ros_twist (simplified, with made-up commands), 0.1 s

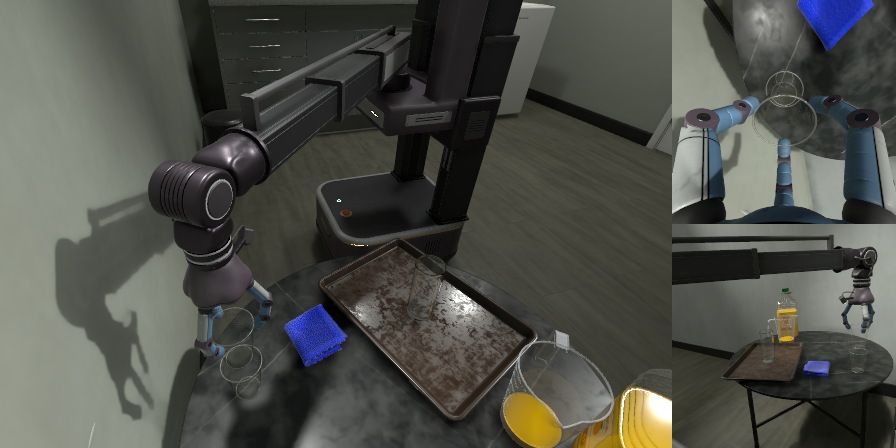R 643 748 589, 0 0 -100, -49 87 0, 65, tips 0 -40 147, 35 20 147, -35 20 147. Camera 589 1114 1042, -24 -76 -60, -96 30 1

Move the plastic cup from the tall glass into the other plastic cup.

twist: {linear: {x: 0.000, y: -0.001, z: -0.016}, angular: {x: 0.00, y: 0.00, z: 0.00}}
gripper: {position: 0.062}
thumb: {thumb_x: 0.000, thumb_y: 0.000, thumb_z: 0.000}
index: {index_x: 0.000, index_y: 0.000, index_z: 0.000}
middle: {middle_x: 0.000, middle_y: 0.000, middle_z: 0.000}
